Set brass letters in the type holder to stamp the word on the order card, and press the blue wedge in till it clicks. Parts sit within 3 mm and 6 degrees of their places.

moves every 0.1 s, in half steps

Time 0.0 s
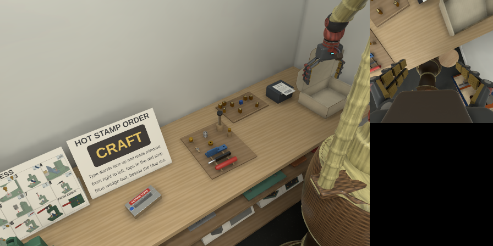C541 R643694529500600500599500512132e641550455

R500498497
R500502497
R500510497e500518507
R502524499e500532507
R502538496e500546507
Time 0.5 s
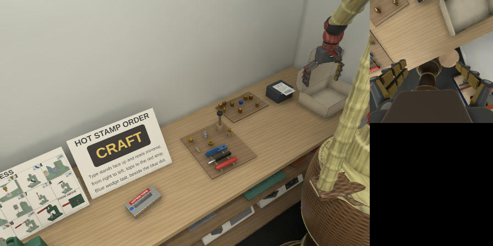C541 R643698529500600500599500512132e641553455

R502548499e501550512
R500552497e499552513
R502546499e500550510
R500538497e499548506
R500536497e501546504
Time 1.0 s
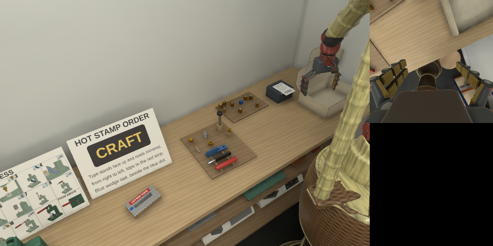C541 R643711529500600500599500512132e641565456

R500538497e500546507
R503540498e501546509
R502538499e500546507
R502538499e500546507
R500538497e500546507
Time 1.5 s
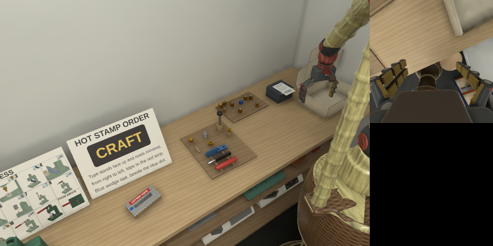C541 R643722529500600500599500512132e641576456

R500538497e500544507
R500536497e500544507
R502530499e500540503
R502518499e500532500
hold
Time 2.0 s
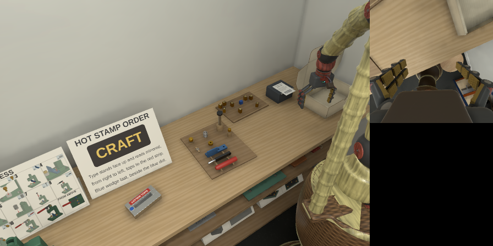C541 R643729529500600500599500512132e641586455

hold
hold
hold
R500500497
B501501503
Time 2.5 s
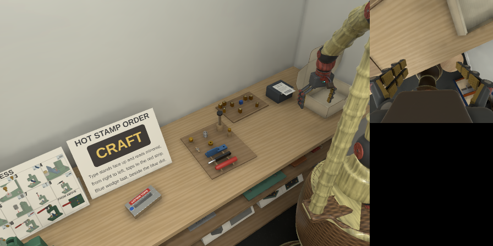C541 R643729529500600500599500512132e641586455

B507505515
B514512534
B521518550
B524521558
B524520557
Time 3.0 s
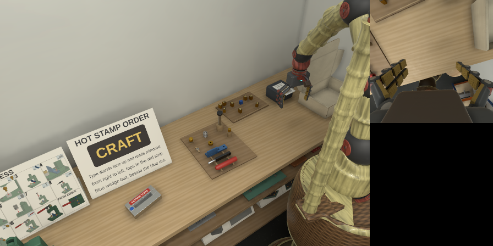C541 R614730536500600500596500526132e626586462

B520516547
B513510530
hold
hold
hold
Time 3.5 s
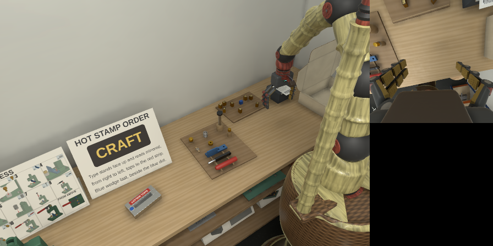C541 R601729537500600500594500533132e615585464

hold
hold
hold
hold
hold
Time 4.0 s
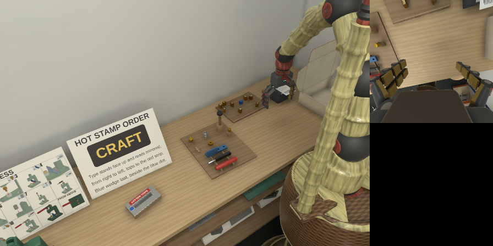C541 R600730537500600500594500533132e614586465

R500502515500498500460
R492510538500492500460
R484522572500476500460
R481532595500460500500
R478536609500452500500
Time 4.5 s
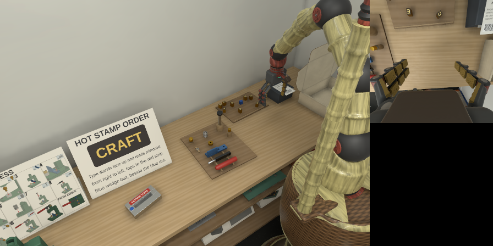C541 R597735553500600498586501552123e612593476

R477538611503448501460
R477538611504446500460
R478540609504448500460
R477544607503450501460
R481550599503454501460
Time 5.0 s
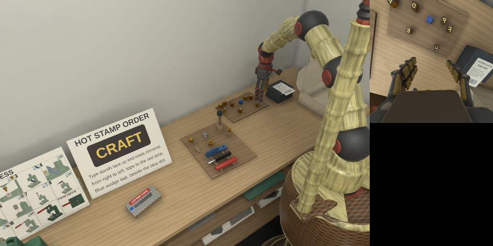C541 R590747582500600498553501585082e608613497

R486550571503470501460
R493542540504486500460
R497524514504496500462
R500508500
hold
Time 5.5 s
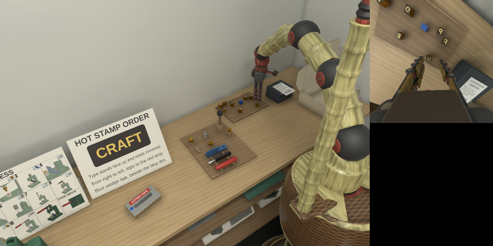C541 R589755590500600499544500590038e606625505

hold
hold
hold
hold
hold
R501494497
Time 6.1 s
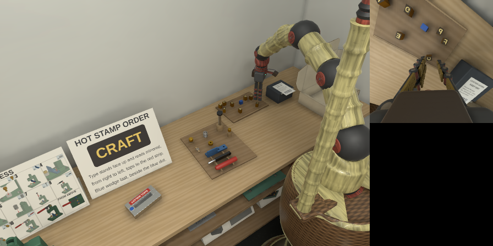C541 R589755590500600500544500590031e606625505

R502492495
hold
hold
hold
R498508494
R494520492
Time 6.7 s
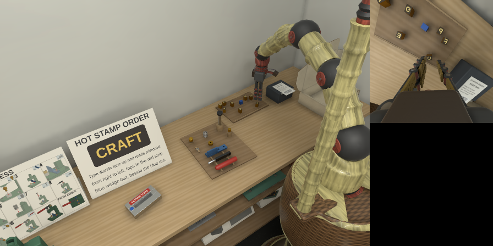C541 R588755590500600500544500590031e606625505

R494528490
R496526491501500502500
R497526493
R500526494
R500522496
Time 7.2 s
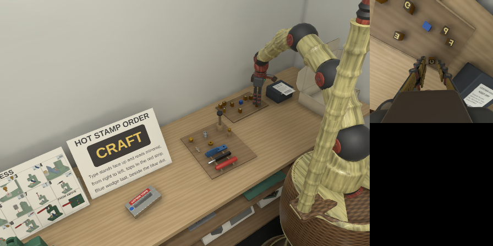C541 R587763588500600500544500590031e605629507

R502514499
R500504500
hold
R501496497
R501496497500500500468
hold
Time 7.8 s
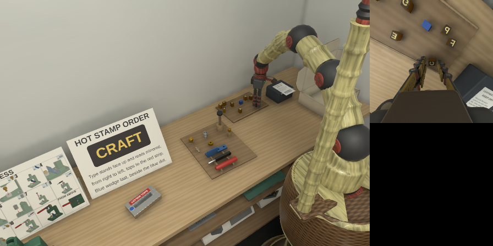C541 R587765588500600500544500590031e605630507

hold
hold
hold
hold
hold
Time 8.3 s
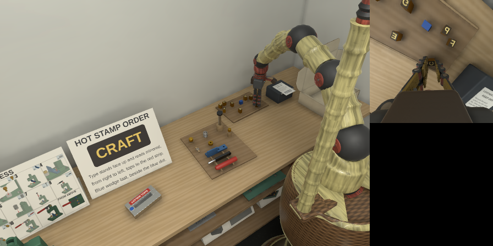C541 R587765588500600500544500590019e605630507

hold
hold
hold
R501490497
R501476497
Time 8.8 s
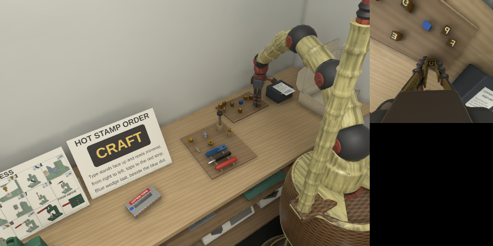C541 R587765588500600500544500590019e605630507

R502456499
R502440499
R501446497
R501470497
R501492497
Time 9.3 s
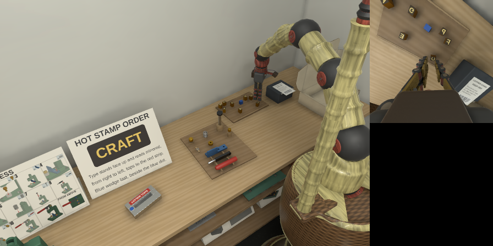C541 R587754588499600500544500590018e605623504

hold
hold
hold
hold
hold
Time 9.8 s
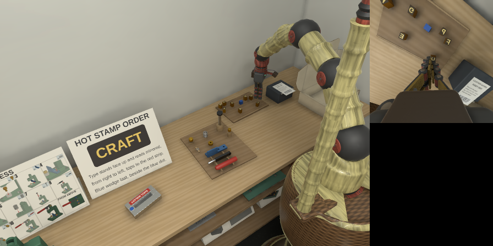C541 R587755588500600500544500590000e605623504

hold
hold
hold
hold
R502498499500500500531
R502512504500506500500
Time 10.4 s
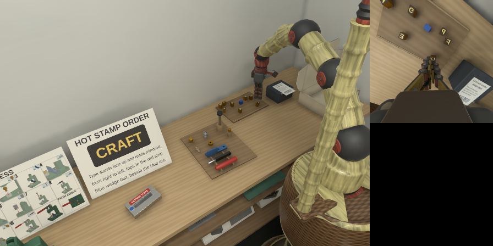C541 R587755589500600500545500589000e605624504

R501524508500510500500
R500524506
R500510506
hold
hold
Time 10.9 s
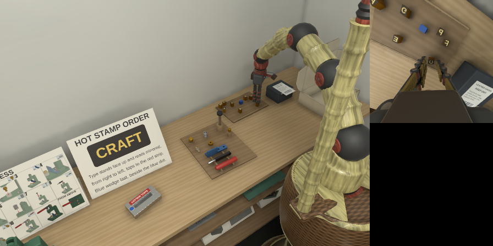C541 R587760590500600500548500588031e605628507

hold
R501498497
hold
hold
hold
R502498499
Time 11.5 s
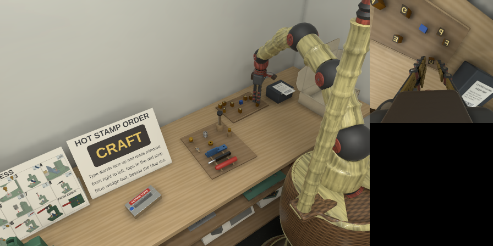C541 R587760590500600500548500588031e605628506

hold
hold
hold
R502500495502518499500
R504508494502532499500
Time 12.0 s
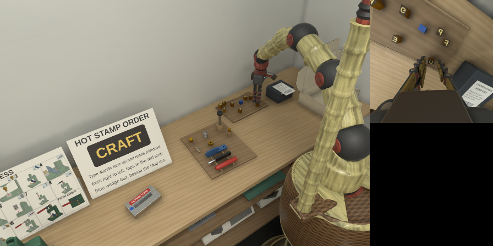C541 R588760590500600500552500585031e605628507

R504518494500526500500
R503522497
R502520499
R501514497500500500469
R501506497
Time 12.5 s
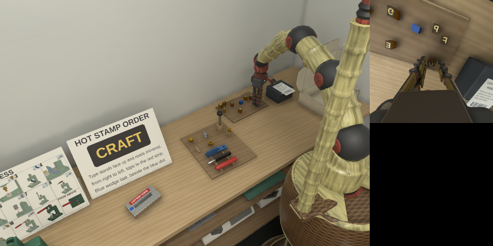C541 R588766590500600500562500579031e605631508

hold
R501496497
hold
hold
hold
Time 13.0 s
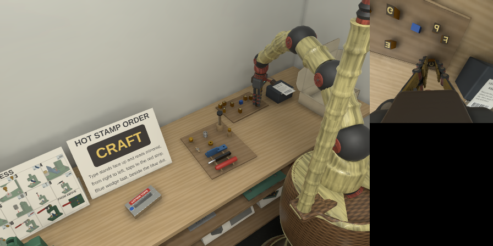C541 R588766590500600500562500579020e605631508

hold
hold
hold
R502494499
R502482499
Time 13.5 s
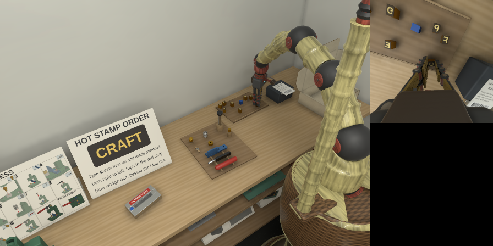C541 R588766590500600500561500579019e605631508

R501468497
R501448497
R500440496
R500454500
R501482497
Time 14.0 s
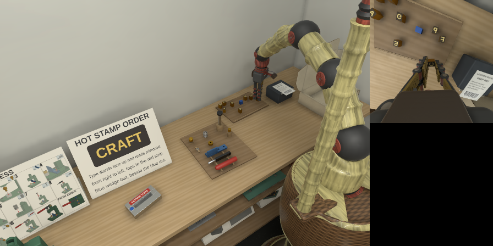C541 R588755590500600500561500579019e606625505

hold
hold
hold
R501494497
R501492497
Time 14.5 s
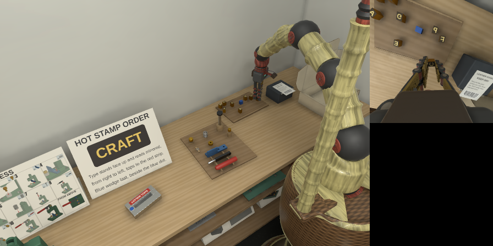C541 R588756590500600500561500579019e606625505

R501492497
hold
hold
hold
R491484489
R478470474
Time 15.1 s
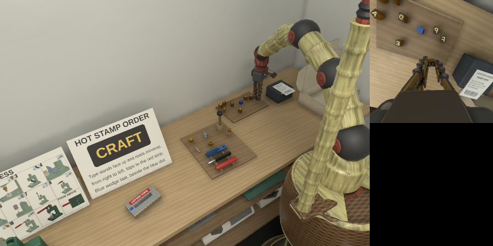C541 R587754589500600500561500579019e605624504

R457456449502496499500
R440454423500490500500
R429460408500484500500
R426474401497478499500
R427488398497476499500
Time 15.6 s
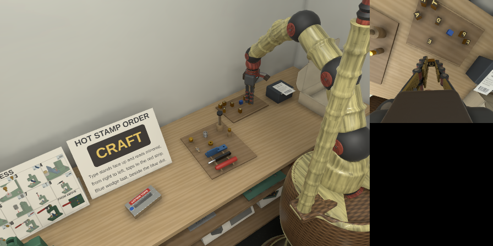C541 R570745568501600501551499586019e598610491

R429494397498474501500
R430496395498474501500
R428494396498474501500
R426496396498472501500
R427496398496472502500
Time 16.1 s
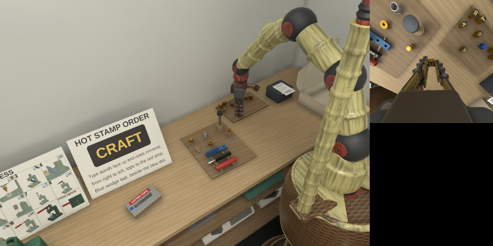C541 R551745541501600501529499596019e589601477

R425498399496474502500
R422496402499474503500
R422498402499474503500
R421496403498474501500
R419496404498474501500
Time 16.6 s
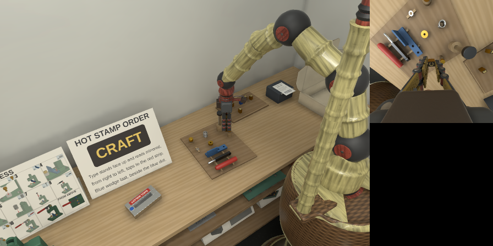C541 R531745516501600501506499600019e579598464

R418496407498472501500
R414496408499472503500
R413496411499474503500
R411496411498474501500
R409496412498474501500
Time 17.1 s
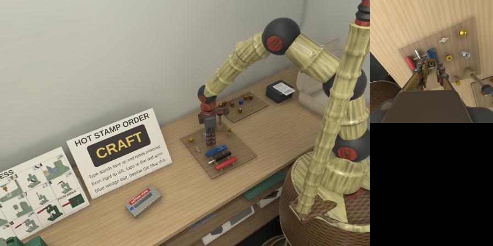C541 R508745492501600501482499598019e568598452

R406496416498474501500
R405496418499474503500
R403496419497472503500
R402496422497472503500
R399496425499474503500
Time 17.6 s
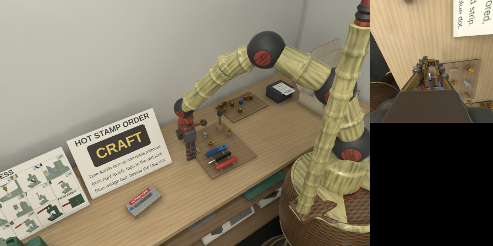C541 R483745471500600500459500591019e555603442

R397496426499474503500
R397496426498474501500
R397496426499474503500
R400498427501474502500
R400498427501476502500
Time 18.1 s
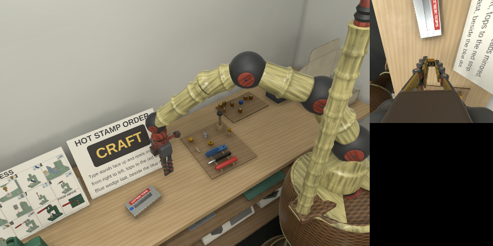C541 R456745452501600501439500580019e541613433

R400504427499482503500
R403512430499486503500
R424528443499492503500
R449540461
R477540481
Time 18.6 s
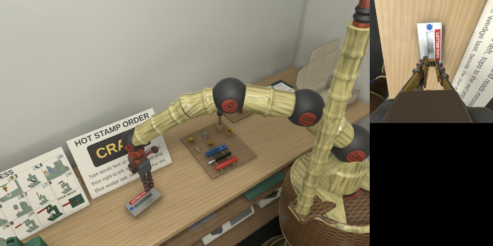C541 R436753437501600500433501574019e528629425

R494526496
R504514500
R504504500
R502498499
hold
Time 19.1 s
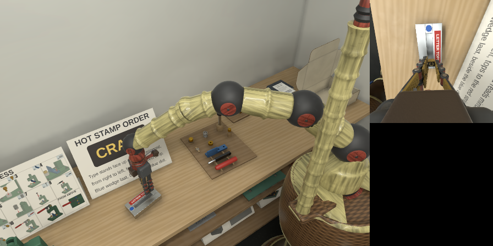C541 R436756437500600500433500574019e526632425

hold
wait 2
R504496500
R505496502
R504496500
hold
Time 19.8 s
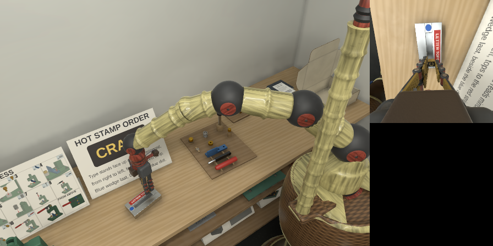C541 R436756438500600500433500574019e526632426

hold
R508498499
R513500501
R513506501
R508510499
R504516498
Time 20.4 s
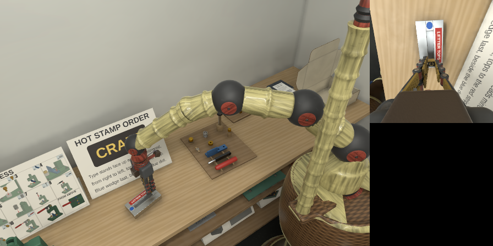C541 R438758438500600500433500574019e526632426

R501516497
R502514499
R504512498
R504510500
R504510500
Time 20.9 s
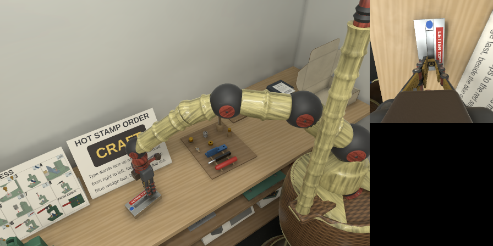C541 R437763438500600500433500574019e525635426

R504506500
R505502502
hold
hold
R507498501502500499512
hold
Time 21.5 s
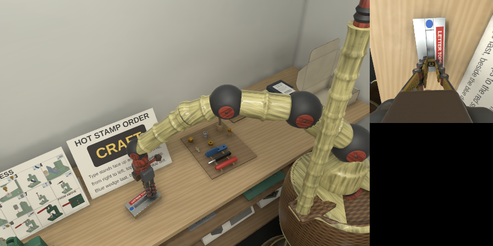C541 R437764438500600500433500574019e525635426

hold
hold
hold
hold
R501494497
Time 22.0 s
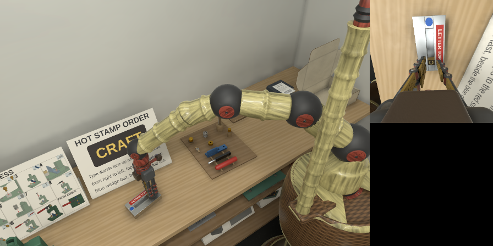C541 R438764439500600500433500574031e525635426

hold
R501484497
R504468498
R505436502
R509406507
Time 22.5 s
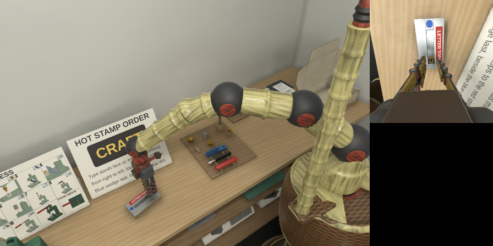C541 R438759438500600500433500574031e527631426

R512382519
R524380536
R537396556
R549416577
R560442592
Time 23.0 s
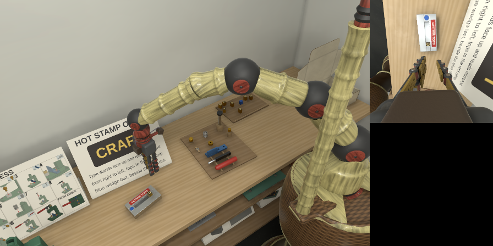C541 R445732450499600500433499574031e538614430

R567468602
R570486605
R571494607
R570494605
R570496605
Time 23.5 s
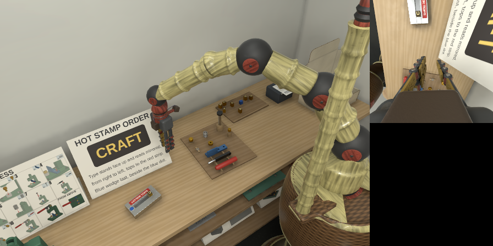C541 R462728477500600500433500574031e548607443

R570496605
R571498607
R569496608
R568494606
R570496605502502499500
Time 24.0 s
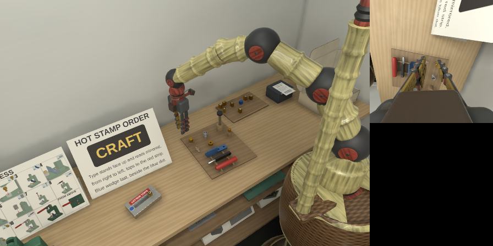C541 R479728505500600500433500574031e556605456

R570496605
R570496605
R568494606
R570496605
R570498605
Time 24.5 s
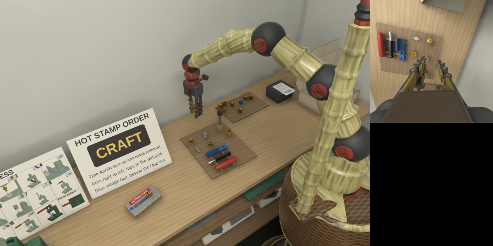C541 R496728533500600500433500575031e564608470

R568496606
R568496606
R570496605
R570496605
R568500606
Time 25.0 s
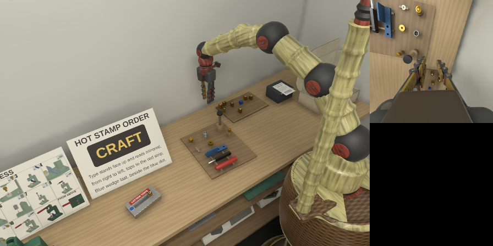C541 R513728561500600500433500575031e571614484

R567508604500502500500
R565526599
R562548591502500499500
R551574574502500499497
R535596553
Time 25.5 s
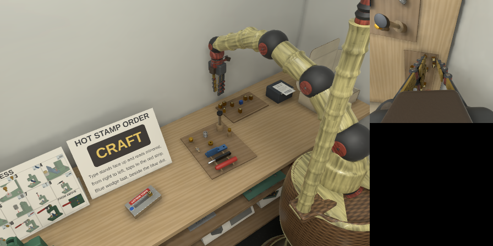C541 R529738586500600499434501575031e577631500

R521598530
R511584511
R504554500
R503526497
R501506497
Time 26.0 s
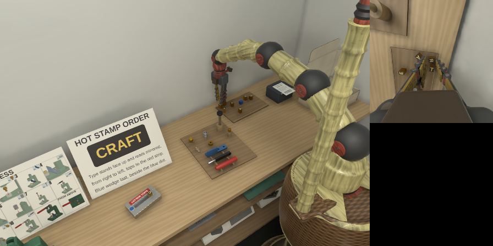C541 R532757591500600499434500575028e576644505

hold
hold
hold
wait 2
R503496497
R502498495
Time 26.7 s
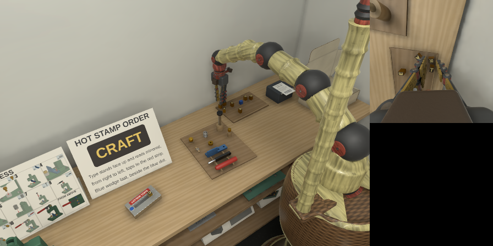C541 R532758591500600500434500575028e576644505

hold
R503496497
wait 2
R504508498
R504522498500502500500
R504530498
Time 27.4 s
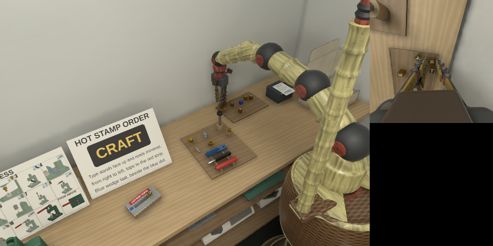C541 R532760591500600500434500575028e576645506

R504528498
R504520498
R503512497
R503504497
hold
